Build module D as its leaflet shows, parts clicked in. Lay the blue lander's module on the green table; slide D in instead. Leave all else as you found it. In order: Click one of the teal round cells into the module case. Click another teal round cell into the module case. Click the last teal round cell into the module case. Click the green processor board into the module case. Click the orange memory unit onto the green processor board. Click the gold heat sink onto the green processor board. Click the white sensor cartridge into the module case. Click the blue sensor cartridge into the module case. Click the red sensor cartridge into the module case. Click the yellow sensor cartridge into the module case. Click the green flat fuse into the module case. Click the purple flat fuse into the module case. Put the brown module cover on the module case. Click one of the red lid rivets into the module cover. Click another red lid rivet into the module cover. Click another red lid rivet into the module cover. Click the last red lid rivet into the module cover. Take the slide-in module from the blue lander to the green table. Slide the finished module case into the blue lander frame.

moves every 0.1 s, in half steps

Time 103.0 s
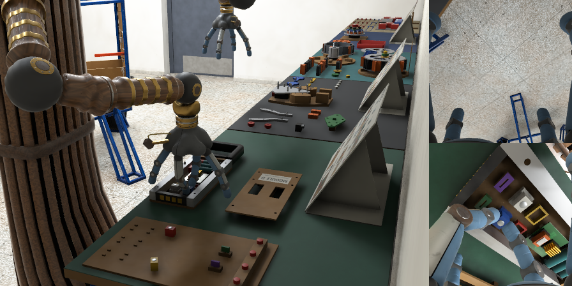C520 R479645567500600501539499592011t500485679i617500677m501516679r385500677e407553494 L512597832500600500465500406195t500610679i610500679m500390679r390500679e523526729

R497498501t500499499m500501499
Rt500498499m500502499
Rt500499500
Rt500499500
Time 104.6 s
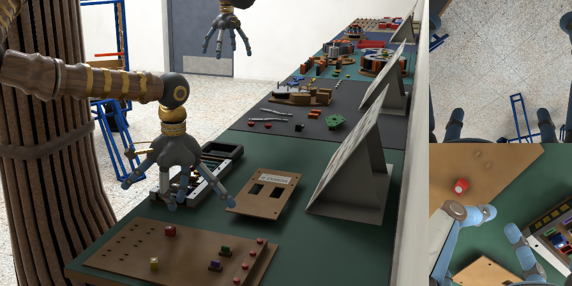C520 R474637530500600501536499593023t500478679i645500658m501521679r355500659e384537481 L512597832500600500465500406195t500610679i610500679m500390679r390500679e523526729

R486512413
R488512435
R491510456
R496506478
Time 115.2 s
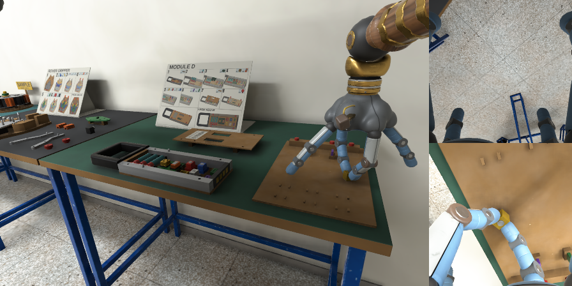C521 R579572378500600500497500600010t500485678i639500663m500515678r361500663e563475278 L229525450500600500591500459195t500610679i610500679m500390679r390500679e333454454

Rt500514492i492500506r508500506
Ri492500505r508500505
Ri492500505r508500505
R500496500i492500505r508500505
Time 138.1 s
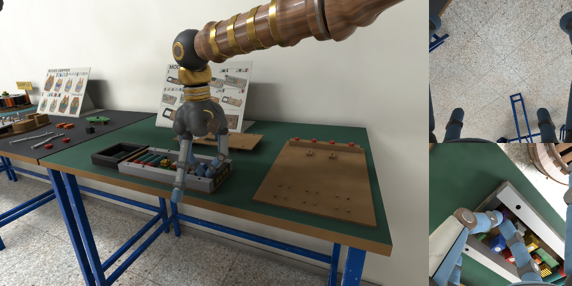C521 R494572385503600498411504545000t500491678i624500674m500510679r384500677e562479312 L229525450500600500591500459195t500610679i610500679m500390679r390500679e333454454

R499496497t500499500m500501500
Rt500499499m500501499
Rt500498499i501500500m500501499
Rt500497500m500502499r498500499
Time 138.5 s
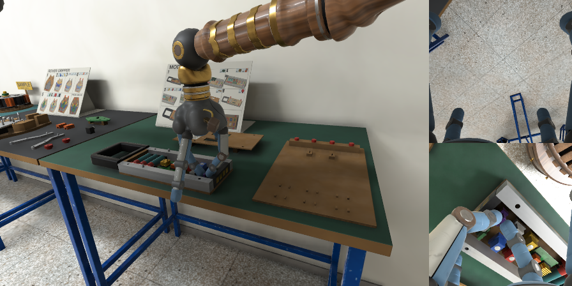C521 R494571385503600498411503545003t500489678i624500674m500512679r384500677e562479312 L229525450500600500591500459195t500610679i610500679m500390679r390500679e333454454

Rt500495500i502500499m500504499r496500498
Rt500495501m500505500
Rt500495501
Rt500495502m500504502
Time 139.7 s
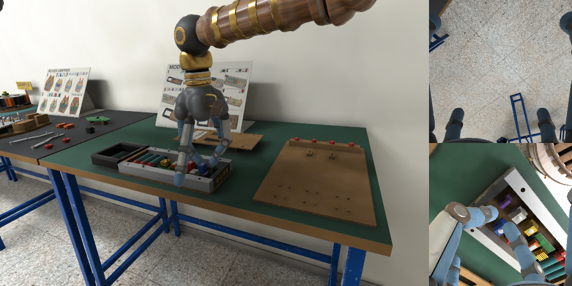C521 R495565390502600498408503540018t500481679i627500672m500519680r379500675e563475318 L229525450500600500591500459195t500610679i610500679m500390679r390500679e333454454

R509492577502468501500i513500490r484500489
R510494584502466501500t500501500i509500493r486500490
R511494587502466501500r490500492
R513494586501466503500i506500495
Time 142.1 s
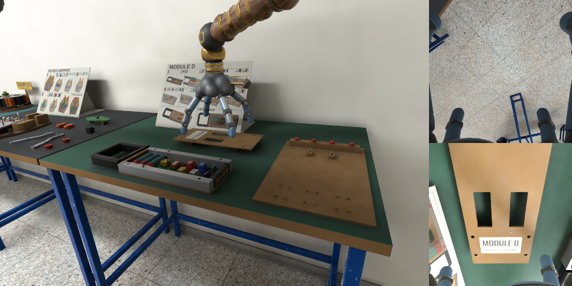C521 R502563452500600500405500468195t500374667i638500661m500624671r361500662e549462362 L229525450500600500591500459195t500610679i610500679m500390679r390500679e333454454

hold
Rt500489493m500506496
hold
Rt500498497
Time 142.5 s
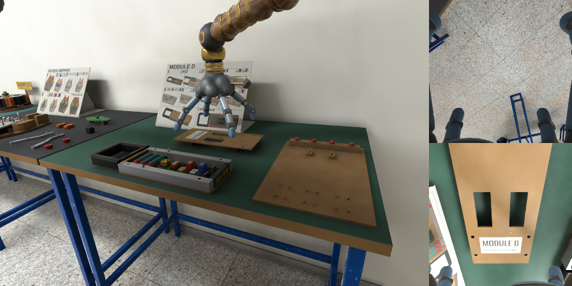C521 R502563452500600500405500468195t500363660i638500662m500638662r362500662e549462362 L229525450500600500591500459195t500610679i610500679m500390679r390500679e333454454

Rt500508505i497500501m500497501r503500501
R499506497t500514511i491500505m500491505r509500505
R499514497t500512510i487500508m500487508r513500508
R501520498t500509507i487500508m500487508r513500508
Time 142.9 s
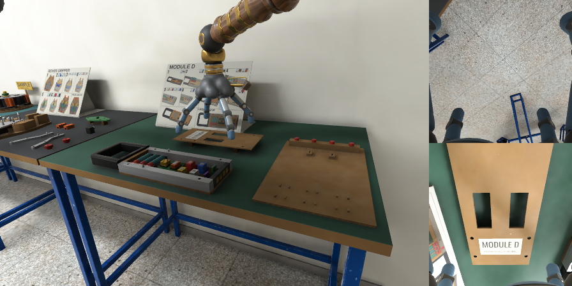C521 R502565452500600500405500468195t500375669i630500666m500631666r369500666e548463363 L229525450500600500591500459195t500610679i610500679m500390679r390500679e333454454

R501520498t500509506i490500506m500490506r510500506
R499518497t500508505i489500507m500490506r510500506
R499518497t500507505i495500504m500495504r506500504
R501518498t500500501i496500503m500496503r504500503
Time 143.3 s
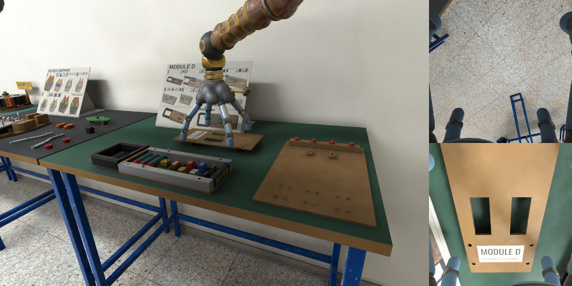C521 R502569452500600500405500468195t500384675i618500674m500619673r381500673e547466363 L229525450500600500591500459195t500610679i610500679m500390679r390500679e333454454

R502516497t500500501i496500502m500495503r504500503
R502510497t500499498m500496501r502500501
Rt500507502i487500505m500488505r511500505
Rt500501500i499500500m500499500r503500501
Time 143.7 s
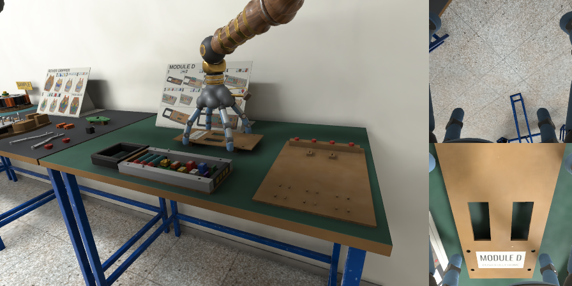C521 R502572452500600500405500468195t500386676i613500677m500613676r386500676e546468363 L229525450500600500591500459195t500610679i610500679m500390679r390500679e333454454

Rt500506503i492500503m500491504r511500504
Rt500497499i496500501m500495501r505500501
Rt500503502i490500501m500489501r509500501
Rt500507501i496500500m500499500r501500500
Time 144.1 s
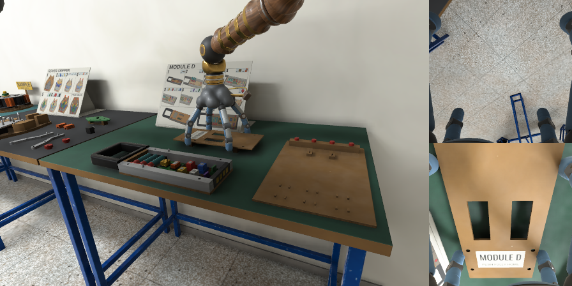C521 R502572452500600500405500468195t500387677i605500679m501605678r394499678e546468363 L229525450500600500591500459195t500610679i610500679m500390679r390500679e333454454

Rt500513502i502500500
Rt500505502i493499502m498490503r509501503
Rt500507504i477498505m499473505r521501505
Rt500513505i462498505m499461505r533501505
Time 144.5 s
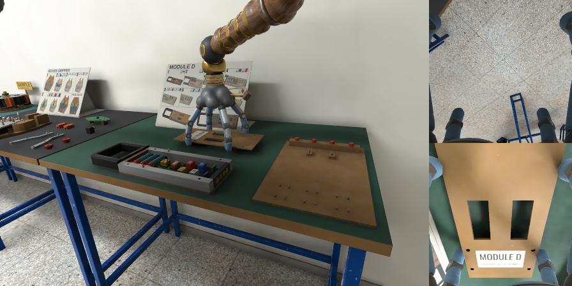C521 R502572452500600500405500468190t500393679i602502679m502602679r396498679e546467363 L229525450500600500591500459195t500610679i610500679m500390679r390500679e333454454

Rt500519505i465498504r533504504
R501500498t500520505i471494503m493472503r531508504
Ri476487502m488477502r527513503
Rt500519504i476484502m486477502r526515503
Ri476482502m485477502r526516503
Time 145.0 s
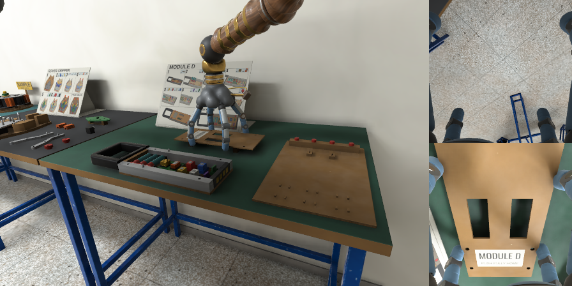C521 R502572452500600500405500468180t500394680i594508681m509594681r402493680e546467363 L229525450500600500591500459195t500610679i610500679m500390679r390500679e333454454

Rt501519504i476480502m484477502r526518503
R498488495t501518504i476478501m483477502r527519503
R497472489t501518504i476477501m482476502r527520503
R493464471t501518504i476476501m481476502r527520503e518480489
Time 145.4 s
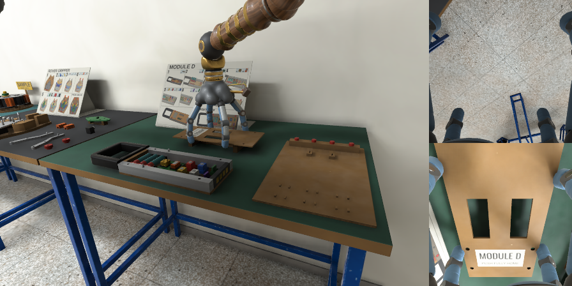C521 R501568450500600500405500468181t500394680i595507681m509594681r402493680e547466362 L229525450500600500591500459195t500610679i610500679m500390679r390500679e333454454

R486462451t501518504m480476502r527521502e526478478
R479472431t502518504m479477501r528522502e529490466
R473488414t502518504m478477501e527504456
R472498408t502518504m477476501r528522502e526506455
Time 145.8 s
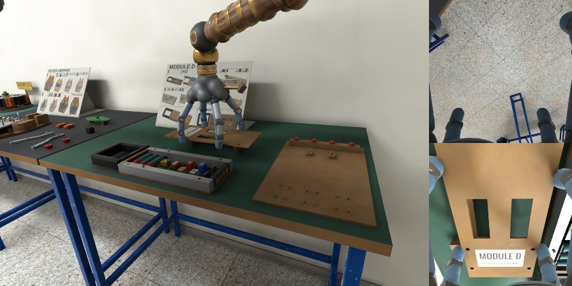C521 R496564434500600501405500468181t500394680i595507681m508595680r402494680e554464353 L229525450500600500591500459195t500610679i610500679m500390679r390500679e333454454

R472500408t502518504m476476501
R472500408t502518504i476477501
R472500408t502518504
R471502413t503518504r529522502
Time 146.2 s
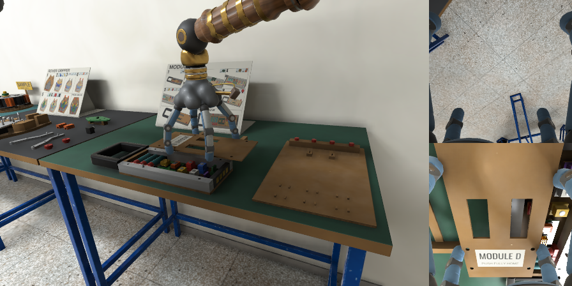C521 R490564414500600501405500468181t500394680i595507681m508595680r402494680e559466342 L229525450500600500591500459195t500610679i610500679m500390679r390500679e333454454

R474506421t503518504e512508467
R482506439t503518504e507504479
R489504459500500500500t503518504e503504486
R494502478t503518504
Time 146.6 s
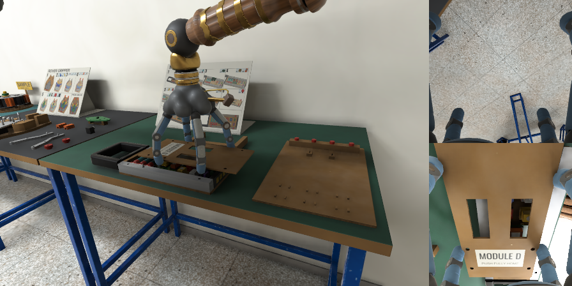C521 R486565403500600501405501468181t500394680i595507681m508595680r402494680e562467336 L229525450500600500591500459195t500610679i610500679m500390679r390500679e333454454

Rt503518504r528522502
R502498497497500501500t503518504
Rt503518504
Rt503518504
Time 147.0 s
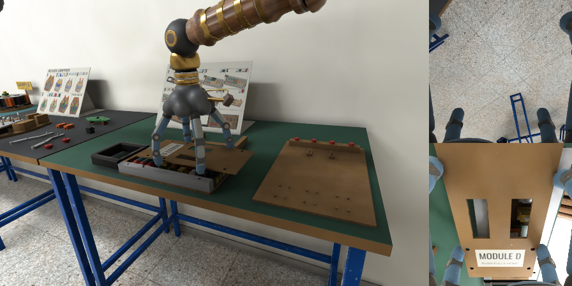C521 R486565403500600500405500468181t500394680i595507681m508595680r401494680e562467336 L229525450500600500591500459195t500610679i610500679m500390679r390500679e333454454

R499500497t503518504
R488500498t504518504
R473500499t504518504i475477501
R464498498t504518504
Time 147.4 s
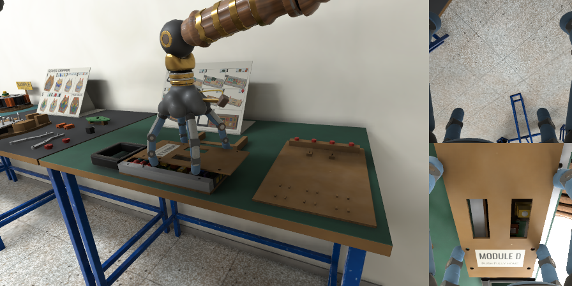C521 R483565403500600500405500468181t500394680i595507681m508595680r401494680e560468338 L229525450500600500591500459195t500610679i610500679m500390679r390500679e333454454

R460498498t504518504
R460500498t504518504r527522502
R461500496501502498500t504518504
R470502497t504518504
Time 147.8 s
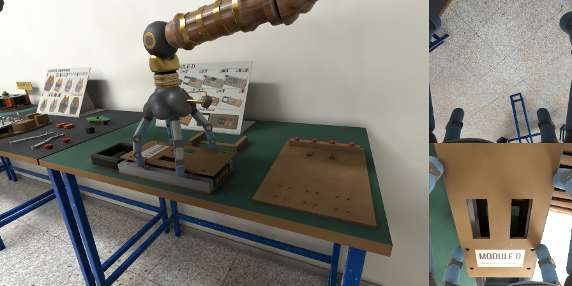C521 R473566402501600500405501469181t500394680i595507681m508595680r401494680e556472343 L229525450500600500591500459195t500610679i610500679m500390679r390500679e333454454

R480508498t504518504
R492512498t504518504
R499512497t505518504
R501512498t505518504
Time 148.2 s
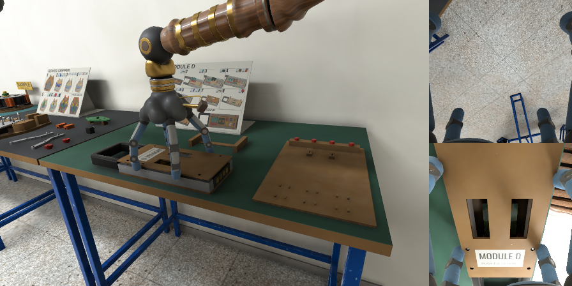C521 R471568403501600500405501469181t500394680i595507681m508595680r401494680e554474345 L229525450500600500591500459195t500610679i610500679m500390679r390500679e333454454

R501512498t505518504
R502508497t505518504
Rt505518504
R501502498t505518504m476475502
Rt505518504
Rt503513504i479484502m483479502r524515503
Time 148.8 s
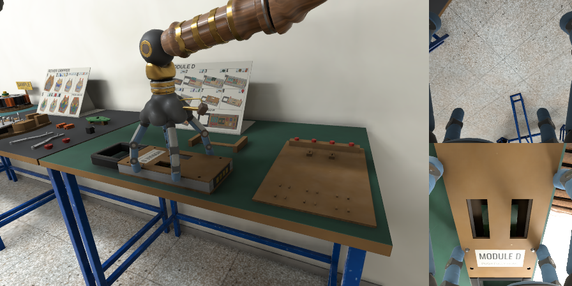C521 R471570403500600500405500469181t500394680i595507681m508595680r401494680e554475344 L229525450500600500591500459195t500610679i610500679m500390679r390500679e333454454

Rt502505502i493496502m496493502r508504502
R501500498t500499500i501500500m500501500r499500500
hold
R501498498t500498499i502498500m499502500r498501500
Rt500498499m498502500r497501500
R502496497t500496499i506497500m497507500r494502500
R502496497t500491497i516495497m495516497r487504497
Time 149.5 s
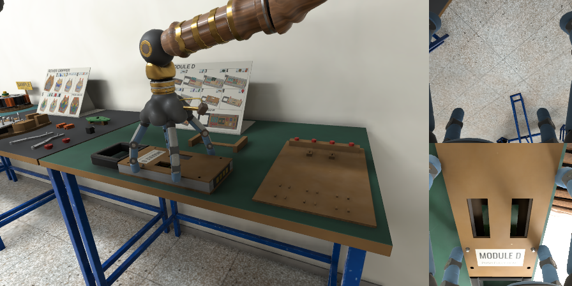C521 R471569403501600500405501469190t500390679i599507681m508600680r396494680e554474344 L229525450500600500591500459195t500610679i610500679m500390679r390500679e333454454

R501496498t500488494i522493492m493521493r485505493
R499492497t500492495i515495493m494514494r489504494
R499486497i507497496r494503496
R501478498t500501500
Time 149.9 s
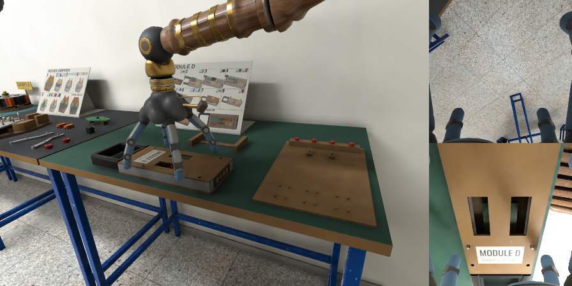C521 R471568403501600500405501469195t500379673i618501674m501618674r382499674e554474345 L229525450500600500591500459195t500610679i610500679m500390679r390500679e333454454

R502472497
R502480497
R501492498t500501500r499500500
hold
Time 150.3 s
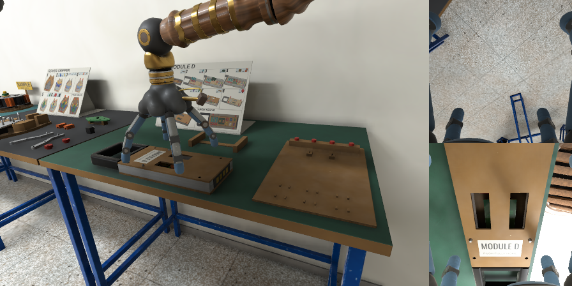C521 R471564403501600500405501469195t500380674i619500674m500619674r382500673e555472345 L229525450500600500591500459195t500610679i610500679m500390679r390500679e333454454

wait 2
Rt500501501i504500498m500499501r497500499
Rt500504502i513500494m500496502r488500494
Rt500507504i520500489m500493504r481500489
Rt500508504i521500487m500492504r479500487
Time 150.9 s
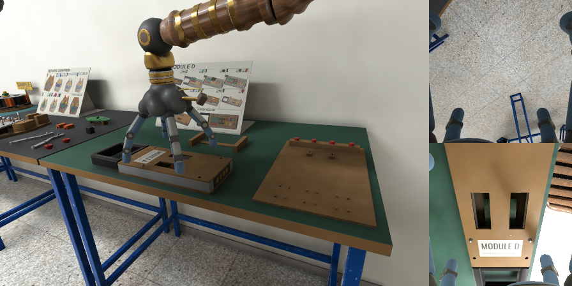C521 R471564403501600500405501469195t500383675i627500670m500617675r374500670e555472345 L229525450500600500591500459195t500610679i610500679m500390679r390500679e333454454

Rr485500490
Rt500503502i509500493r492500494
Rr496500497
hold
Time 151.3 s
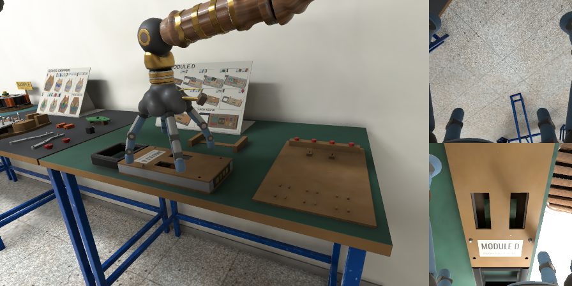C521 R471564403501600500405501469195t500390679i645500658m500610678r355500658e555472345 L229525450500600500591500459195t500610679i610500679m500390679r390500679e333454454

Rt500502500m500496501
R505500498500504500500t500508500m500490501
R511500501500508500500t500511500m500487501
R517498503500512500500t500510500m500488500
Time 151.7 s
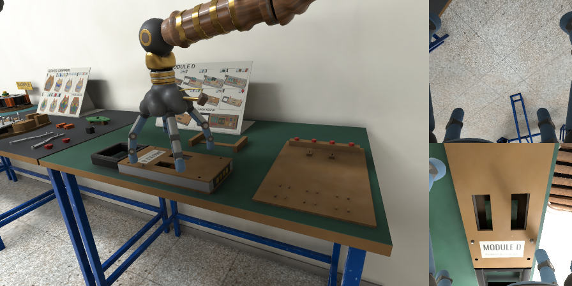C521 R472564403501600500404501472183t500398679i646500657m500601679r354500657e555472344 L229525450500600500591500459195t500610679i610500679m500390679r390500679e333454454

R520498505502516501500t500508499m500489499
R522500506502518501500t500506499m500490499
R527500506500520500500t500505500m500489500
R530498508500522500500t500506500m500488500
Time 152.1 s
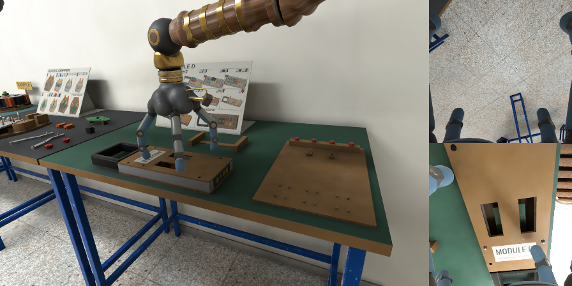C521 R477564405500600500401500486160t500408679i646500657m500587679r354500657e557473340 L229525450500600500591500459195t500610679i610500679m500390679r390500679e333454454

R532498509500524500500t500508500m500487500
R530500508500524500500t500509500m500488500
R530500508500524500500t500509500m500488500
R532498509500524500500t500508500m500488500
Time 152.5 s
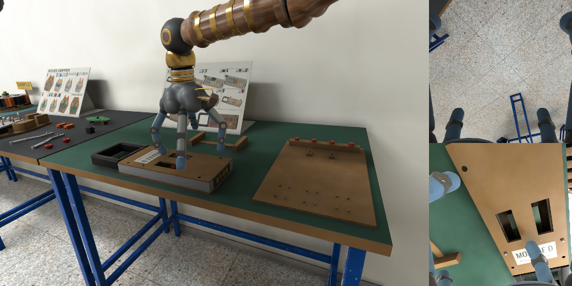C521 R484564407500600500400500505135t500418679i646500657m500572679r354500657e558475336 L229525450500600500591500459195t500610679i610500679m500390679r390500679e333454454

R532498509500524500500t500508500m500488500
R530500508500524500500t500508500m500488500e503502490
R530500508501524498500t500509500m500488500
R532498509501524498500t500510500m500488500
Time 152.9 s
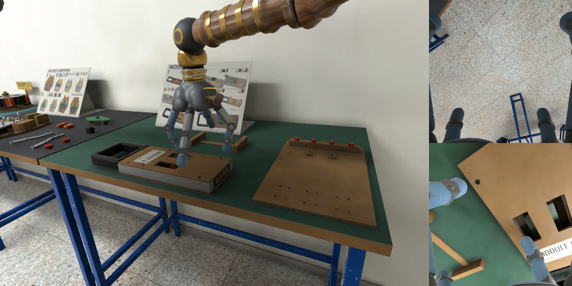C521 R491564410500600500403500524110t500428679i646500657m500558679r354500657e559476332 L229525450500600500591500459195t500610679i610500679m500390679r390500679e333454454

R532498509502524501500t500512500m500488500
R530500508502524501500t500512500m500488500
R530500508500524500500t500512500m500488500
R530498508500524500500t500512500m500488500
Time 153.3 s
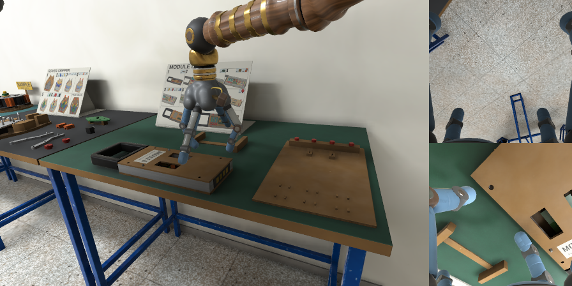C521 R497564412500600500408500539085t500441679i646500657m500546679r354500657e559478329 L229525450500600500591500459195t500610679i610500679m500390679r390500679e333454454

R532498509500524500500t500512500m500488500
R532500509501524498500t500512500m500488500
R530500508501524498500t500512500m500488500
R530500508500524500500t500512500m500487500
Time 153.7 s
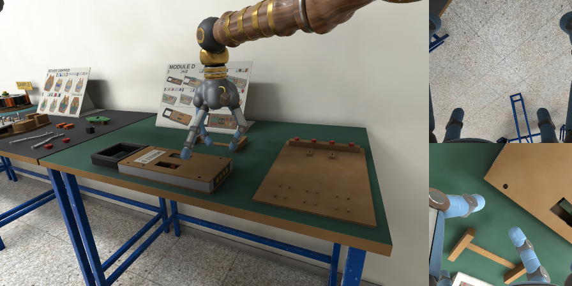C521 R504564415500600500419500558052t500458679i646500657m500530679r354500657e559479326 L229525450500600500591500459195t500610679i610500679m500390679r390500679e333454454

R530500508500524500500t500512500m500494500
R530498508500524500500t500512500m500494499
R532498509500524500500t500512500e501500498
R532500509503524499500t500502499m500496498
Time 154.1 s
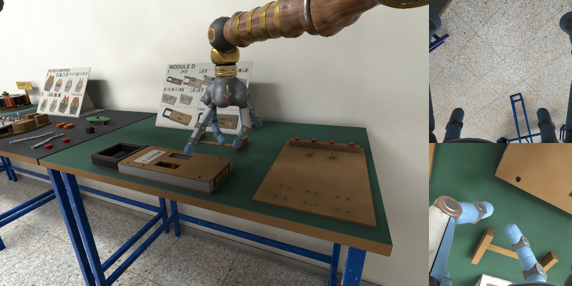C521 R510564417500600499430500571031t500472679i646500657m500522679r354500657e559481325 L229525450500600500591500459195t500610679i610500679m500390679r390500679e333454454

R532500509501524498500t500505497i496500503m500488495r502500502
R530498508500524500500t500504500i500499500m500499500r501500500
R530498508500524500500t500505499i499500501m500496498r501500501
R530500508500524500500t500510496i495500504m500489494r504500503
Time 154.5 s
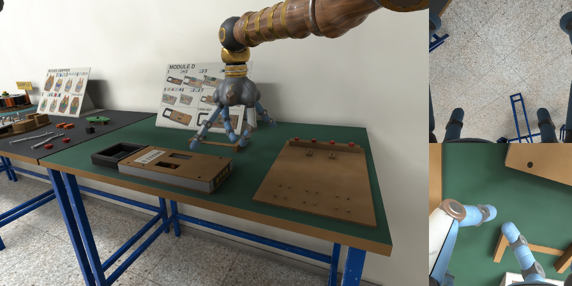C521 R518564419500600499446500584018t500479678i645500658m500516677r357500660e558482324 L229525450500600500591500459195t500610679i610500679m500390679r390500679e333454454

R530500508502524501500t500501501i501500499m500504502r497500497
R530500508503524499500t500502500i500500501m500499500r498500498
R530498508501524498500t500495503i504500497m500509505r496500497
R532498509500524500500t500498502
